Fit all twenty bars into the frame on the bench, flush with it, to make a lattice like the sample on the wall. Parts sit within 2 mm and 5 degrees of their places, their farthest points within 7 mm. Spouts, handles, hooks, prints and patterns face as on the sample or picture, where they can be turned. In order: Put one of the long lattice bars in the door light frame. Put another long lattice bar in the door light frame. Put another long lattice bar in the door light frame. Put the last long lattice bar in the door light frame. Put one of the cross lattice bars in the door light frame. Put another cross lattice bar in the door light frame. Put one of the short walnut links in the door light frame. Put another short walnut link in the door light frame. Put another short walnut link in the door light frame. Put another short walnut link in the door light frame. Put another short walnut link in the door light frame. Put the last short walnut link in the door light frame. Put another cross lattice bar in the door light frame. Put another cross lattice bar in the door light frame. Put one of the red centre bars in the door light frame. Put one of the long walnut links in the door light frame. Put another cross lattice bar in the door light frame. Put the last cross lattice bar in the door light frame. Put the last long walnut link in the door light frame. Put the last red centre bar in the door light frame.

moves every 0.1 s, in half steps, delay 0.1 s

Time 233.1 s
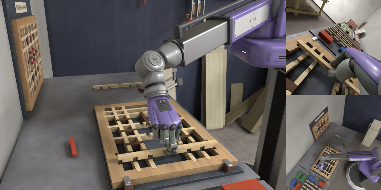C520 R519590392500600496532497405007t515536622i524558622m506557623r492529564l483531557e525535435

R501506501
R501508501
R500508503
hold
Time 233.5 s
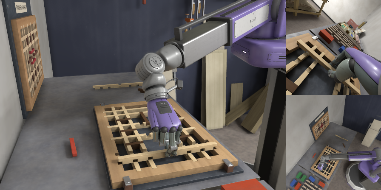C520 R519591392500600496532497405007t515536622i524558622m506557623r492529564l483531557e525536435

hold
R500506500500502500500t503522490i498492498m499487494
R499510501t504531484i497487496m499483491
R500512503t504532483m499482491
R499512504i498487495
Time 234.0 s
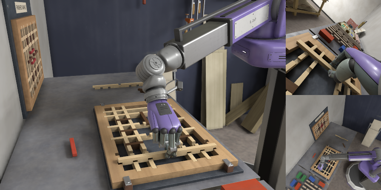C520 R519592392500600496531496405006t515536622i523558622m505557623r492529564l483531557e525537435

R499514501i498486495m502483491
R500514497
R501510499
R500508503
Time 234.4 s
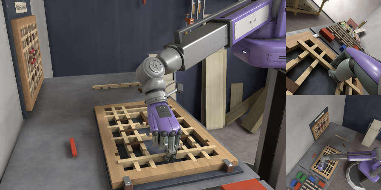C520 R519594392500600496531496405006t515537622i523558622m504557623r492529564l483531557e525539435

R500514503
R500520503
hold
R500512503
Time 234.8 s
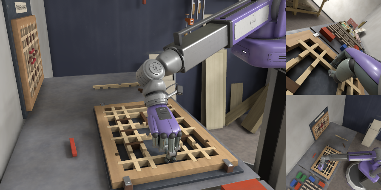C520 R519595392500600496531496405006t515537622i523558622m505557623r492529564l483531557e525540435

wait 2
R500504503t502516493i499493498m501491496r500500499
R500500503t500499500i500499500m500499500r500500501l500500501
R501498501i500501500m499500500r499500500l499500500
R501496501t500501500i500499500m499500500r500500499l500500499
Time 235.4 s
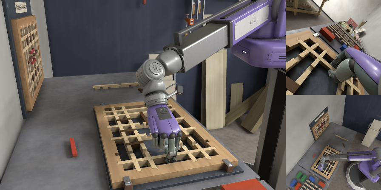C520 R519595392500600496531496405008t515536622i523559622m505558624r492529565l483531557e525540435

Rt500501500i500500499r500500499l501500500
Rm500500499l501500500
Rt500498499i500504500m500504499
Rt500497499i500505499m500504499
Ri500504499
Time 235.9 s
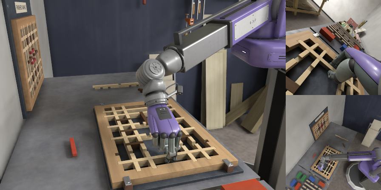C520 R519595392500600496531496405013t515533622i523562623m504561623r492529564l483530556e525539435

R500494503t500498500i500502500m500502500r500500503l500500502
R500476503m501501500l500501508
R499456510r499502509l500500506
R492452537i501499500m502500500l500501509
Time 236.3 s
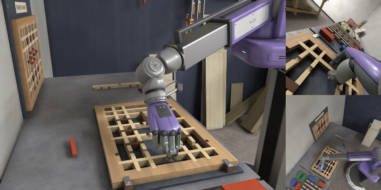C520 R518593392500600496531496405018t514531621i523565623m505563623r492529568l482531561e525538436

R482460572t501498500i501502500m501503500r500501504l500501505
R475476599503500500500i500501500r500501503l500502504
R473486611r500501503l500501502
R473494613l500501502
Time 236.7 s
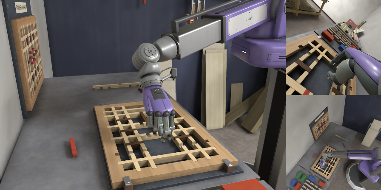C520 R515586407500600497531497405021t515529621i524566623m506566623r492531575l482532567e523532446

R473498616r500500502l500500502
R471500618l500500503
R471500618
R470498616
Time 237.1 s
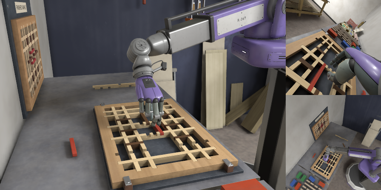C520 R509586429500600497531497405022t515529621i523566623m506566623r492531578l482532570e519531466

R470498616503502500500
R471500615
R471500615
R471500618
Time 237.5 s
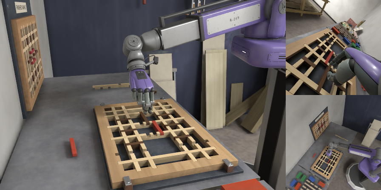C520 R504586452500600497530498405022t515529621i523566623m506566623r492531578l482532570e515530485

R471498618
R473500616
R471500615503500500500
R470500616
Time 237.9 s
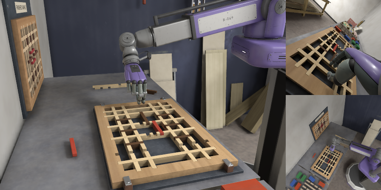C520 R498586475500600497530497405022t515529621i523566623m506566623r492531578l482532570e511530504

R470498616
R471498618
R471498618503500500500
R470500616
